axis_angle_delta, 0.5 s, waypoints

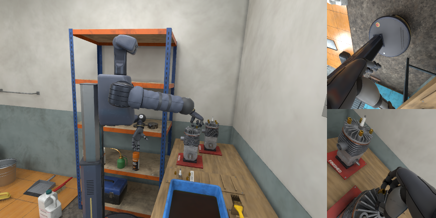R 603 114 255, 0 1 -100, 99 -13 0, 3, tips 17 34 106, 18 59 108, 7 44 64, -10 42 57, -22 41 52. L 199 149 119, 26 -88 -40, 57 -20 80, 96, tips 15 12 123, 21 -106 124, 4 -106 125, -13 -107 122, -28 -104 102. Base. Camera 116 -969 602, 20 96 -18, 98 -19 5

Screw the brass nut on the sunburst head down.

right position: -0.1 0.1 -0.1; rotation: -0.10 -0.03 0.99 6.2; gripper: 0.9; thumb: 0.0 -0.5 0.2; index: 0.0 0.4 0.0; middle: 0.0 0.0 0.0; ring: 0.0 0.0 0.0; little: 0.0 0.0 0.0
left position: 0.0 0.0 0.0
base: 0.0 0.0 0.0
